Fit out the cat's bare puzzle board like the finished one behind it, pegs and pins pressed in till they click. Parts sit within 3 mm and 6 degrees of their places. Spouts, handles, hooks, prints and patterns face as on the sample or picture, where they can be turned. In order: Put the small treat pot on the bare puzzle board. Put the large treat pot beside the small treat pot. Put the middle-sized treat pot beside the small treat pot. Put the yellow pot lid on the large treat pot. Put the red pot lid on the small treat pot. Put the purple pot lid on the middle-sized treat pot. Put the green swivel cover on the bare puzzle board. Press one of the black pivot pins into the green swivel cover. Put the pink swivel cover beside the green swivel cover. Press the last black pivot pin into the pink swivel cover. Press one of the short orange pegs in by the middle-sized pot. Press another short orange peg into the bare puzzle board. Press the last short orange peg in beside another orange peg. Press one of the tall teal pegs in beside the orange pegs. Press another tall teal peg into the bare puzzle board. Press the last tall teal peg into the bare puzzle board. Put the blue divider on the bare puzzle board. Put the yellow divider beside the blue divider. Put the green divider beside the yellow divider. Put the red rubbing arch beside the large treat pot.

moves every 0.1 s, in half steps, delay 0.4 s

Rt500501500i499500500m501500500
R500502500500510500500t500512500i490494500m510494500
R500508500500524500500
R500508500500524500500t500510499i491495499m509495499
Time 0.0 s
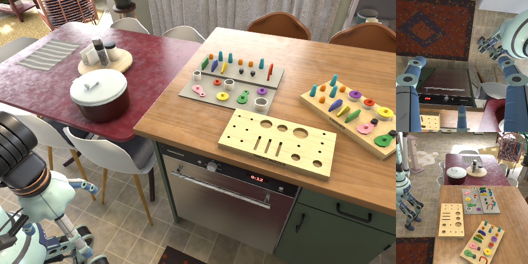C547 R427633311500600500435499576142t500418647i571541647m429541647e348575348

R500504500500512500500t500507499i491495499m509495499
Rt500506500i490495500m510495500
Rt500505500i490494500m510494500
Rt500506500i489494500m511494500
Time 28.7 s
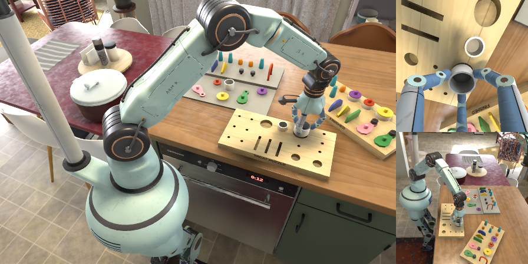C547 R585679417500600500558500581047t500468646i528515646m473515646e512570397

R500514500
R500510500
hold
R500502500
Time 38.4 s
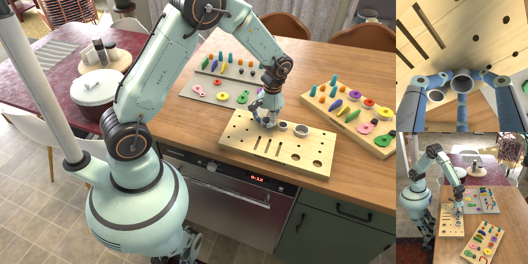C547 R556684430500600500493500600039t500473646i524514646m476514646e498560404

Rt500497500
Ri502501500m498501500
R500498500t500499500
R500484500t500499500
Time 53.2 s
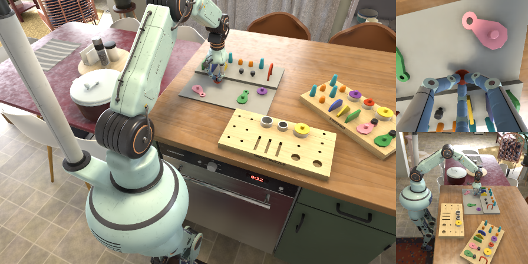C547 R514683503500600500459500591010t500488646i512507646m489507646e479572438

R563484411498518499500
R562488412498520499500
R562488412500520500500
R561488414499518502500
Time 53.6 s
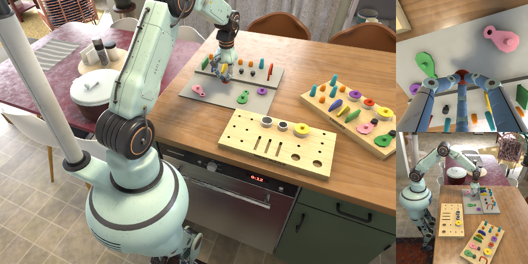C547 R523675490499600500465499594010t500488646i512507646m489507646e481565429

R562488412497520501500
R561488414498520499500
R562488412498520499500
R562488412498520499500
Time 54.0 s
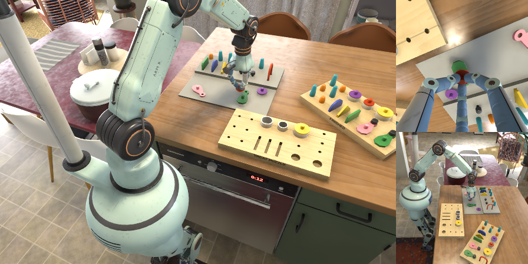C547 R537672470500600500479500598010t500488646i512507646m489507646e485560418

R562490412498518499500
R562494412500516500500
R560502416500516500500
R551512429498512499500
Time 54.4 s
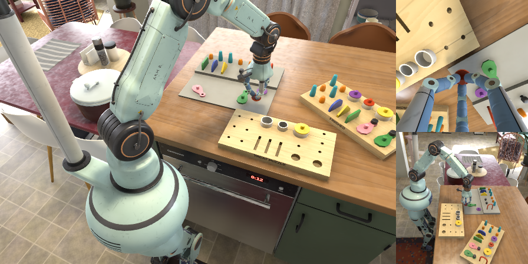C547 R551669451499600500494500600010t500488646i512507646m489507646e490558410

R539524444
R525528468
R512526486
R502516496
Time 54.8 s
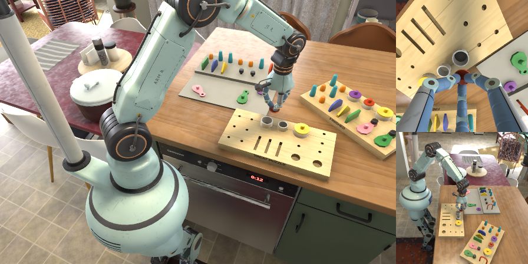C547 R564668432499600501507500600010t500488646i512507646m489507646e496559402

hold
hold
hold
R502504501
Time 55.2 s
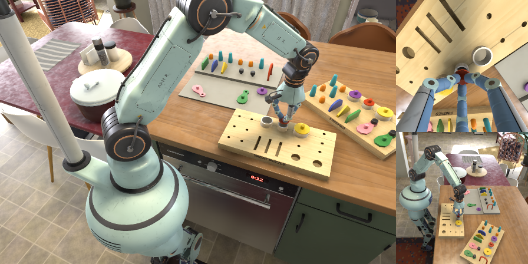C547 R570674424499600500509500600010t500488646i512507646m489507646e501562400

R502508501
R500512500
R500512500
R500510500
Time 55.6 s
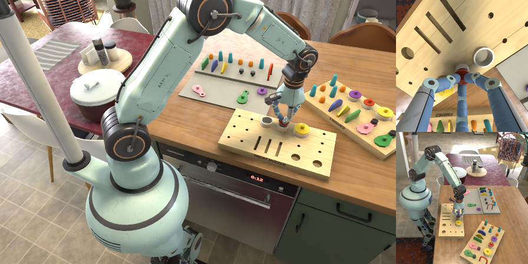C547 R570674424499600500509500600010t500488646i512507646m489507646e502562400

R500508500
R500506500
hold
hold
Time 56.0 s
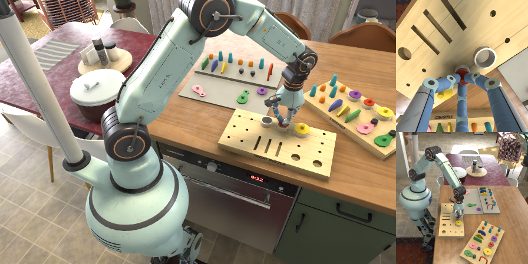C547 R570677424499600500509500600010t500488646i512507646m489507646e503563400

hold
Rt500502499i497498498m503498498
Rt500501500i499500500m501500500
Rt500498500i502501500m498501500
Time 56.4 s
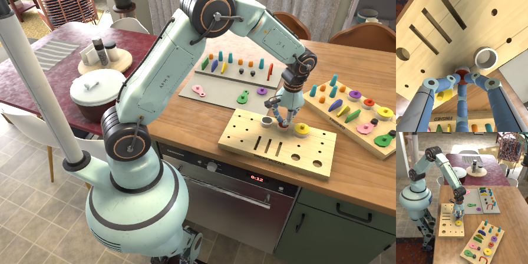C547 R570678424499600500509500600011t500487646i512507646m488507646e503563400

Rt500496500i504502500m496502500
Rt500492500i506503500m494503500
Ri505503500m495503500
Rt500496500
hold
R500490500
R499476502
R497464514
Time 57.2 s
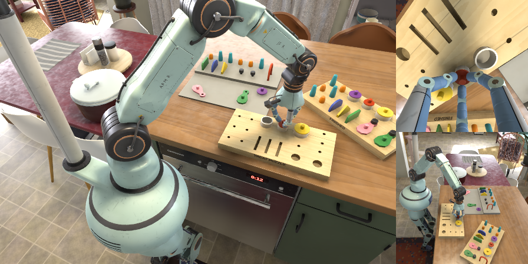C547 R570678424499600500509500600023t500480646i517510646m483510646e503563400

R494460539
R491468567500496500500
R488482590500492500500
R485498602500490500500
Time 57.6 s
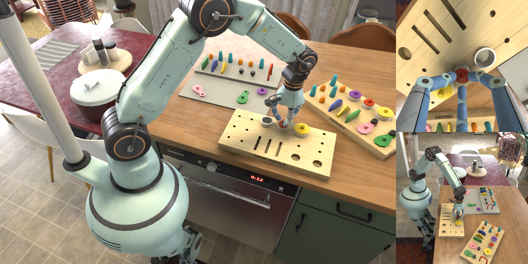C547 R570675424499600500509500600026t500479646i518511646m482511646e502562400

R485506606502490501500
R484510608502490501500
R485512606501490498500
R484516604501490498500
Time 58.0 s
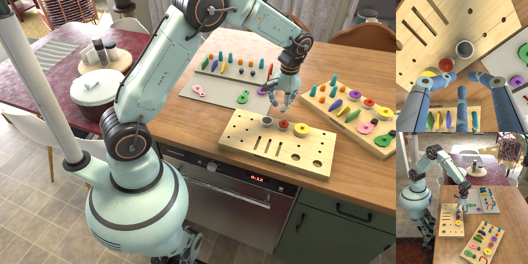C547 R568669437499600499506501600026t500479646i518511646m482511646e499562405

R484522604502490501500
R487528594502492501500
R492534574502494501500
R494536548
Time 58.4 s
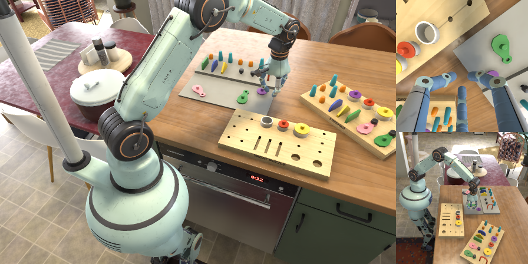C547 R565670461500600499498501600026t500479646i518511646m482511646e500569416

R497534523
R500524509501500498500
R499510502
hold
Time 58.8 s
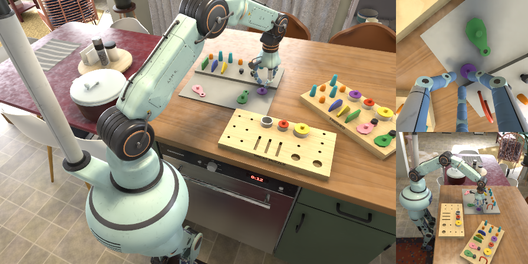C547 R561676481499600499492501600026t500479646i518511646m482511646e501579427

R500500500
hold
R500506500
R501516498
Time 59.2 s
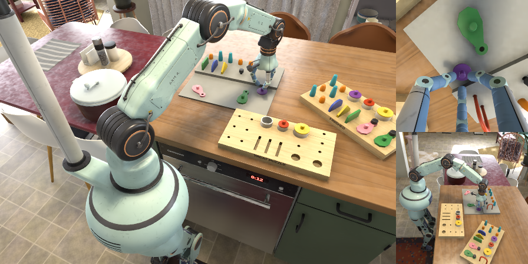C547 R561682484499600499492501600026t500479646i518511646m482511646e502583430

R501522498
R500524500
R500518500
hold
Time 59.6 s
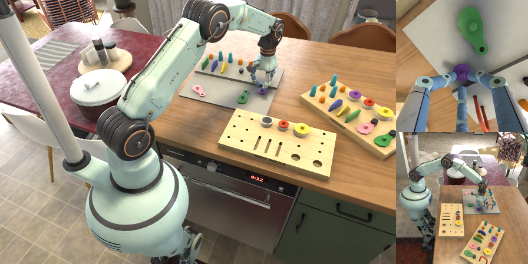C547 R561683484500600500492500600026t500479646i518511646m482511646e502583430

R500500500
hold
hold
Rt500511500i490495500m509495500
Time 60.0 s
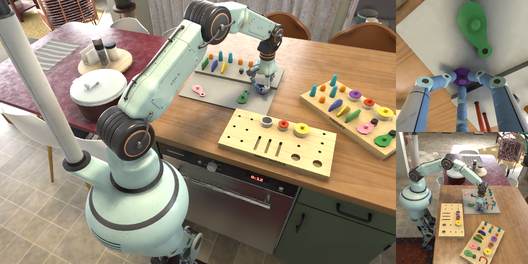C547 R561687484499600499492501600026t500479646i518511646m482511646e503585431

Rt500503499i497498499m503498499
Rt500503500i497498500m503498500
Rt500504500i496497500m504498500
Rt500504501i497498501m503498501
Rt500504500i496498500m504498500
Rt500502499i497498498m503498498
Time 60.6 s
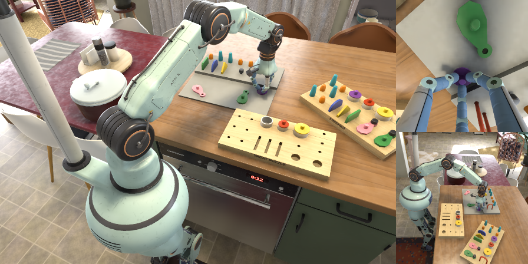C547 R561687484500600500492500600015t500485646i513508647m486508646e503585431

Rt500505496i493496495m507496495
R500500500t500505497
R500496500t500503498i496498497m504498498
R501488498i496498498
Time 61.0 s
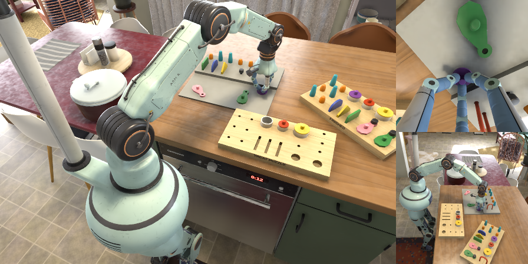C547 R561687484500600500492500600011t500487647i512507647m488507647e503585431

R499476497
R498466486
R496462464500502500500
R493460443500504500500
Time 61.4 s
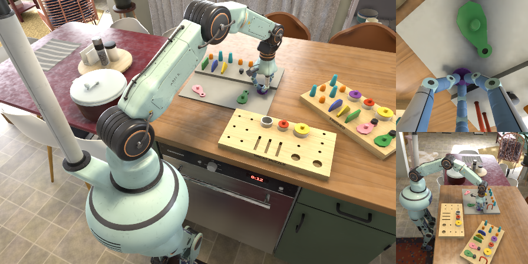C547 R561686484500600500492500600010t500487646i511507646m489506646e503585431

R492462422500508500500
R493466411500510500500
R491472406499510502500
R491478406499510502500i495496498m505497498
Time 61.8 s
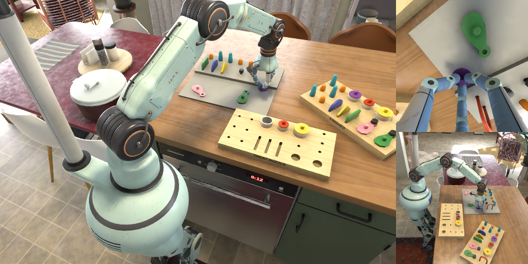C547 R561680480500600500492500600010t500487646i512507646m488507646e501579427

R492482404497510501500t500504498i494496497m506497497
R490486403497510501500i495497498m505497498
R491492406498510499500t500503499i496498498m504498498
R492502418500508500500t500504499i495497498
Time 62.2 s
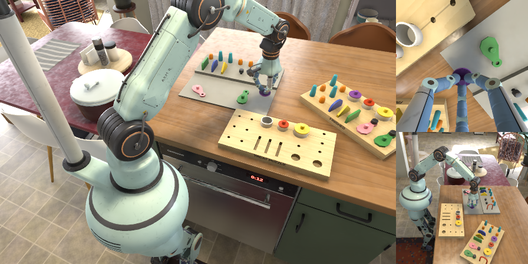C547 R559672462500600500499500600010t500487646i512507646m489507646e497567416

R493512434499506502500t500503499i496497498
R495520457
R498524477
R499520493
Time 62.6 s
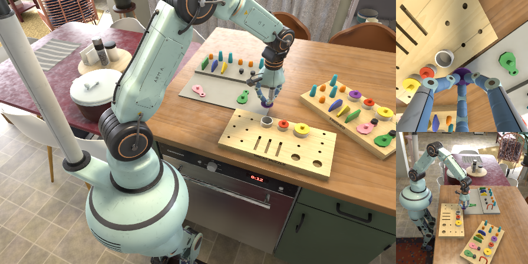C547 R557669441500600500507500600010t500487646i512506646m489506646e493558406

R500510500
hold
hold
R500504500
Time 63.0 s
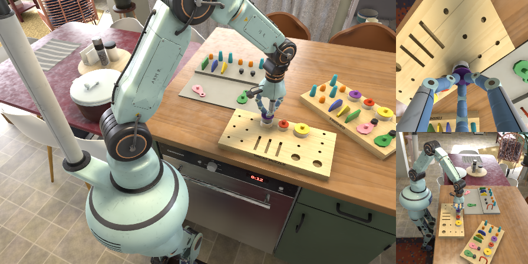C547 R556673430499600500509500600010t500487646i512506646m489507646e493556402

R503508499
R503512499
R500512500
R498510499
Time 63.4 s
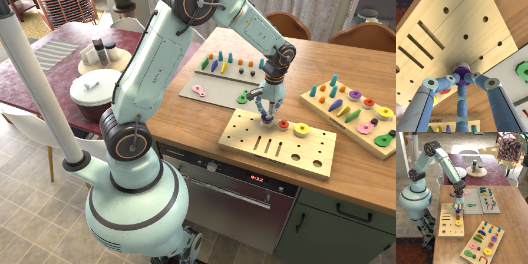C547 R556674430499600500509500600010t500487646i512506646m489507646e494557402

R500508500
hold
hold
hold
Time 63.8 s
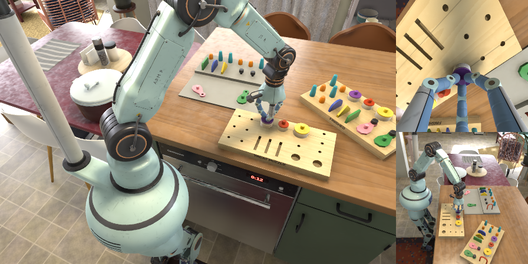C547 R556677430499600500509500600010t500487646i512506646m489507646e495558402

Rt500502499i498499499m502499499
Rt500501500i499500500m501500500
Rt500498500i502501500m498501500
Rt500496500i504502500m496502500
Rt500492500i506503500m494503500
Rt500494500i505503500m495503500
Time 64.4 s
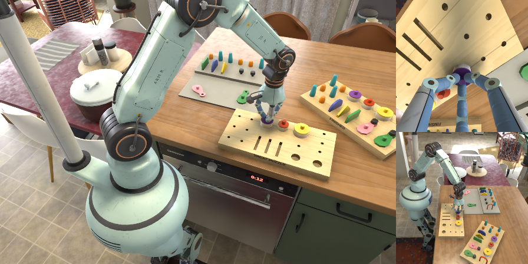C547 R556678430499600500509500600010t500487646i512506646m489507646e495558403

Ri503502500
hold
R500492500
R500478500
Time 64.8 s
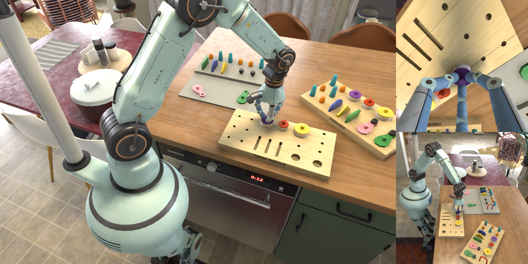C547 R556678430499600500509500600019t500482647i515508647m485509646e495558403

R495468511
R487464531
R476476557
R470496579
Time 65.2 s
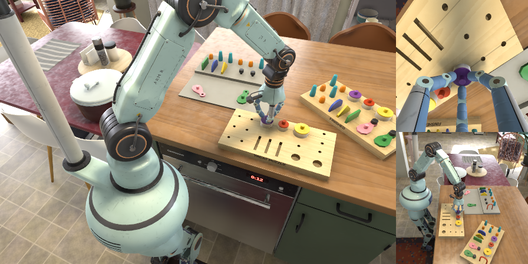C547 R556677430499600500509500600026t500479647i518510647m482510646e495558402

R467514589
R465522592
R463526591
R463528591
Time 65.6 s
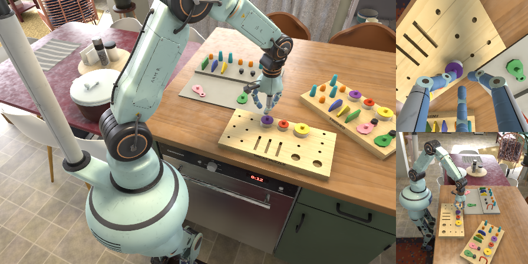C547 R553670437499600500509500600026t500479647i518510647m482510646e491556404

R469528580
R472526569
R480522548
R487518530
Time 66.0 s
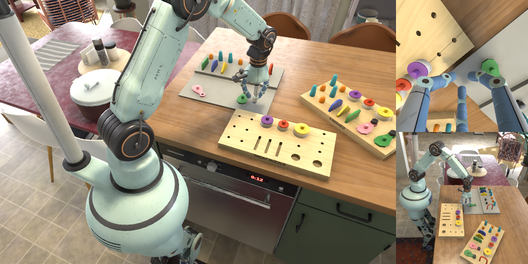C547 R546675457499600499509501600026t500479647i518510647m482510646e490560414

R495514515
hold
hold
hold
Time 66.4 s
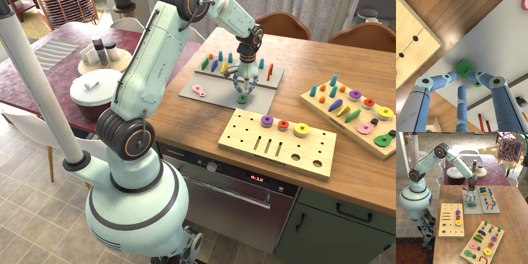C547 R540680472499600499509501600026t500479647i518510647m482510646e490565422

hold
R500510500
R500522500
R499526502
R499522502
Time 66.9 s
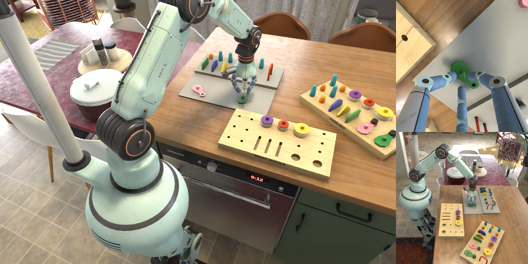C547 R539682474499600499509501600026t500479647i518510647m482510646e490566424

R500512500
hold
hold
R500500500
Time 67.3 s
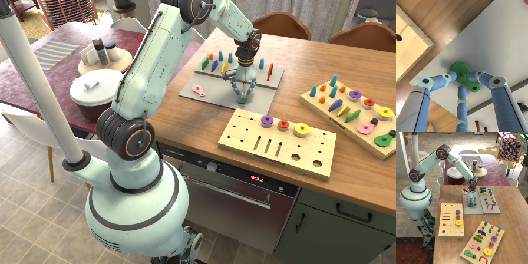C547 R539686474499600499509501600026t500479647i518510647m482510646e491568425

Rt500506500i495497500m505497500
Rt500503499i498499499m501499499
Rt500505498i493497497m506497497
Rt500504500i496498500m504498500
Rt500503501i498499501m502499501
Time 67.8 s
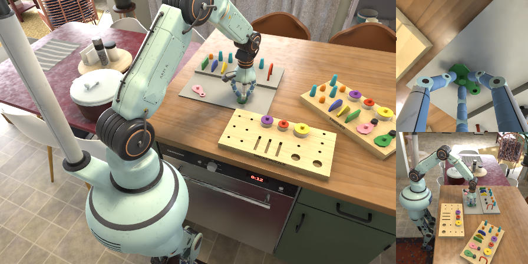C547 R539687474499600500509500600026t500479647i518510647m482510646e491569425

Rt500502501i498499501m501499501
Rt500504500i497498500m503498500
Ri496498500
Rt500501499i499499499m501499499
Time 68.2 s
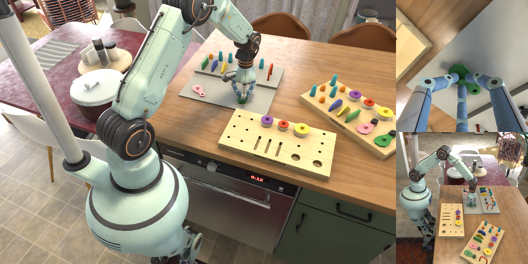C547 R539687474499600500509501600014t500485645i513508645m487508645e491569425

Rt500504498i495497497m505497497
Rt500506497i492495495m508496496
R500498500t500506497
R500492500m507496496
R501478498
R503464495
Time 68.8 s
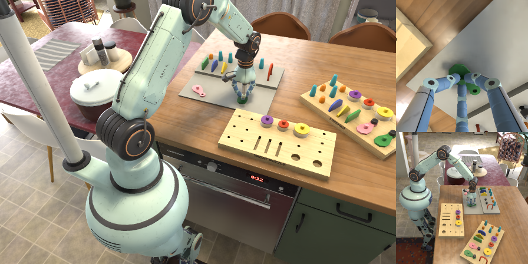C547 R539687474499600500509501600010t500487646i511507646m488507646e491569425

R510446485
R519434467
R531438442
R544452421
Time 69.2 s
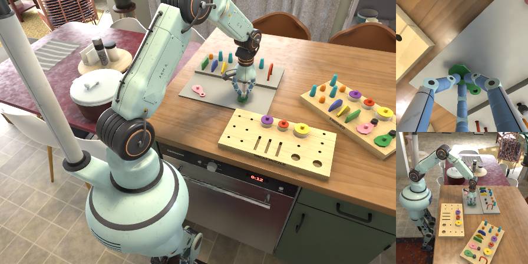C547 R539684474499600500509500600009t500488646i511506646m489507646e491568425

R552466410
R554478406
R552490405
R555494404
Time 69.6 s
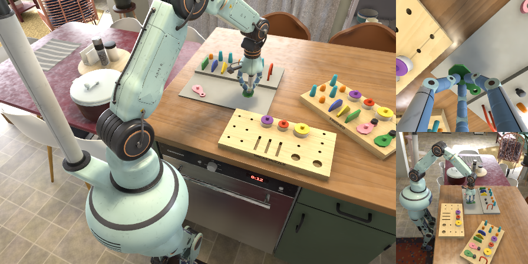C547 R544671464499600500509500600009t500488646i511506646m489507646e489561417

R555494404
R555494404
R556494403
R556494403
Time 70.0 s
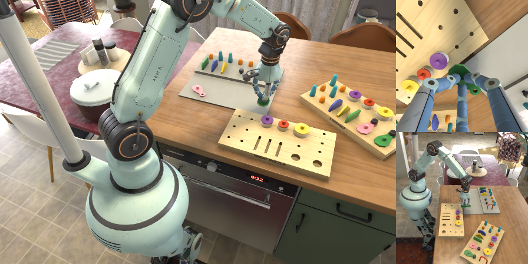C547 R556667444499600500509500600009t500488646i511506646m489507646e491558407

R554492406
R555494404
R555498404
R555504404498502499500
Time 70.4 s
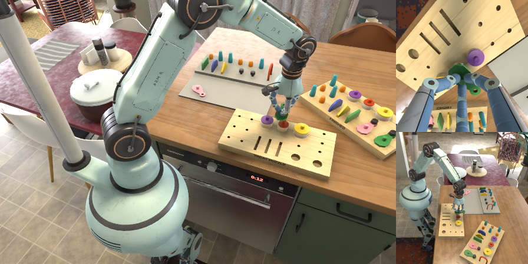C547 R568665422499600500509500600009t500488646i511506646m489507646e496558399

R553520408
R549536415
R537550436
R522558460
